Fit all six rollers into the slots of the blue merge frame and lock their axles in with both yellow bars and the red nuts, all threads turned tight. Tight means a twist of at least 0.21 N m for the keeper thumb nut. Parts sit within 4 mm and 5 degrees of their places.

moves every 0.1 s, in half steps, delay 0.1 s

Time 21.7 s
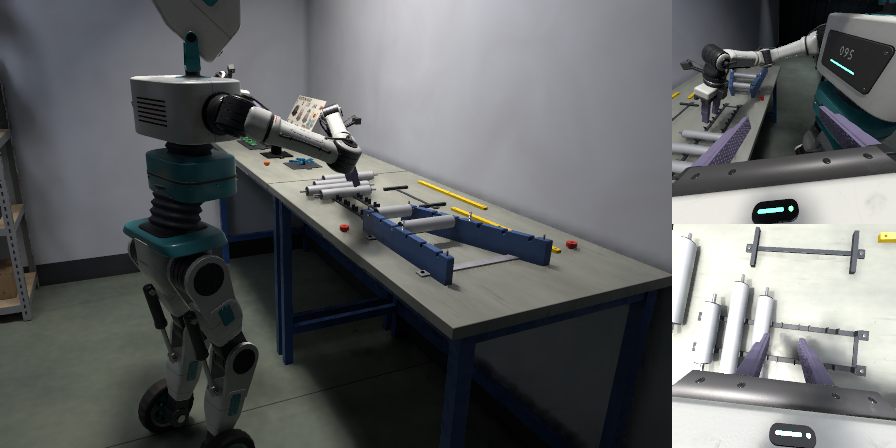C519 R514612700529591528540515410052e504570609 L422556698545541421419482444128e328568740

R475504562504500501500
R483502541504500499500
R494502519
R499502506502500500500
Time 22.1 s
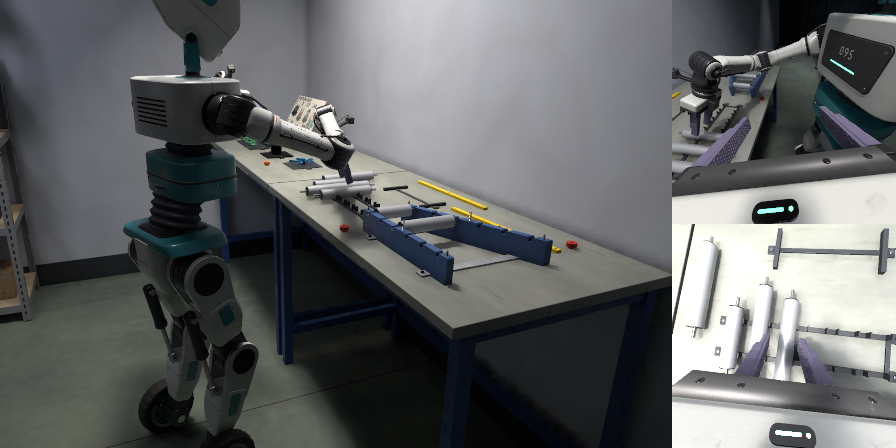C519 R510613710530591530540517410052e501570618 L422556698545541421419482444128e328568740

hold
hold
hold
R500520500500498500500
R500538500
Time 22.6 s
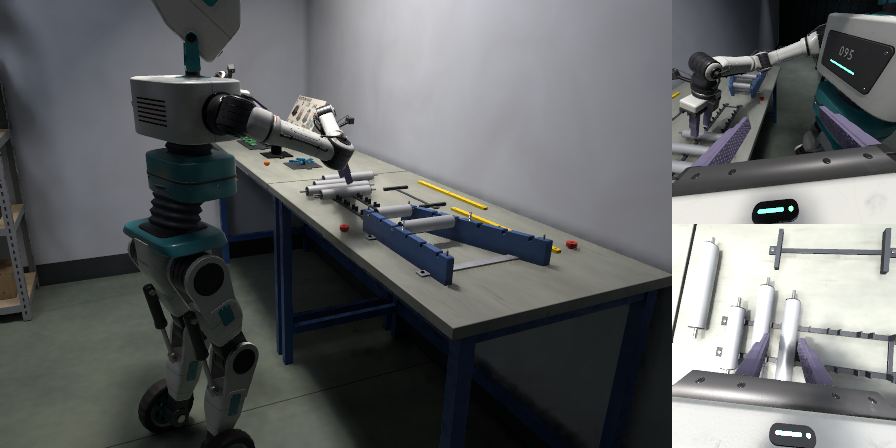C519 R510613710529591531540518410052e500571617 L422556698545541421419482444128e328568740

R500548500
R502548500
R500546500
R500536500
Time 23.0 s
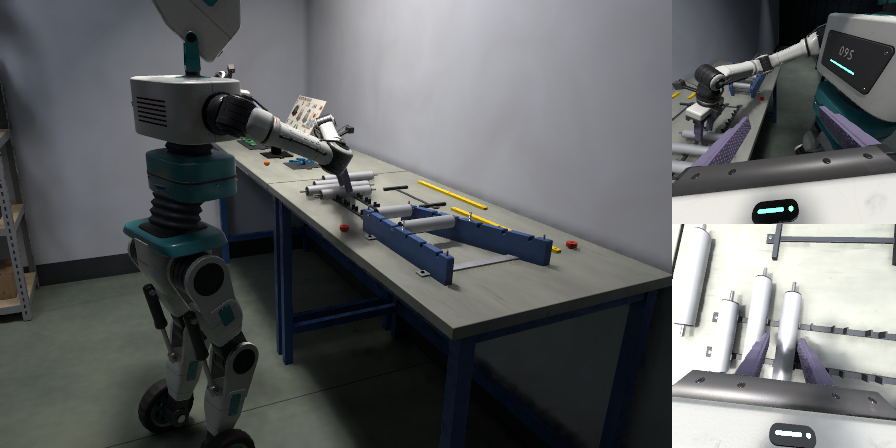C519 R510624710529591531541517410052e499575616 L422556698545541421419482444128e328568740

R500520500
hold
R500500500
R500500500500498500475
